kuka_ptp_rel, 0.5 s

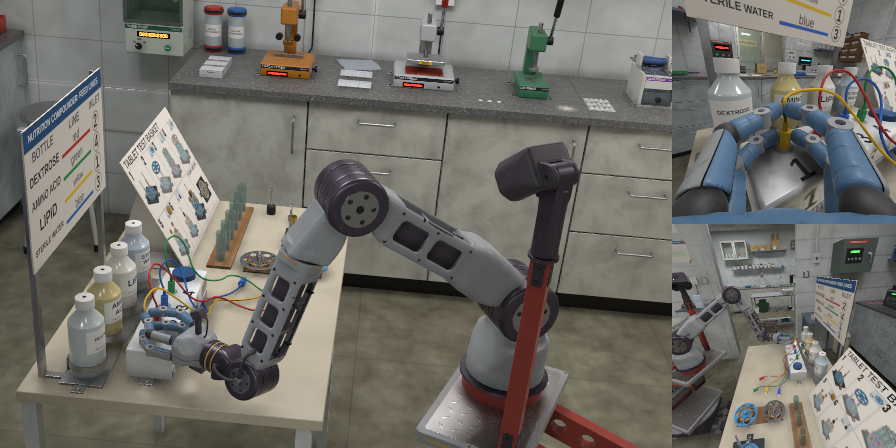R joints -44 51 110 -128 81 -109, 929 323 98, 99 -12 5, -13 -99 7, 0, tips 18 -8 145, 18 8 144, -18 15 146, -18 -14 145. Torso joints 330. Base. Camera -1 1514 1025, 38 -82 -42, -89 -45 7

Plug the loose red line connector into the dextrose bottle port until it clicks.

PTP_REL {A1 -0.07, A2 -0.18, A3 0.10, A4 0.08, A5 -0.02, A6 -0.07}
GRIP(26.3)
SET_thumb({thumb_x 0.0, thumb_y -5.7, thumb_z 0.9})
SET_index({index_x 0.0, index_y 3.9, index_z 0.9})
SET_middle({middle_x 0.0, middle_y 4.3, middle_z 1.5})
SET_ring({ring_x 0.0, ring_y -3.7, ring_z 1.5})
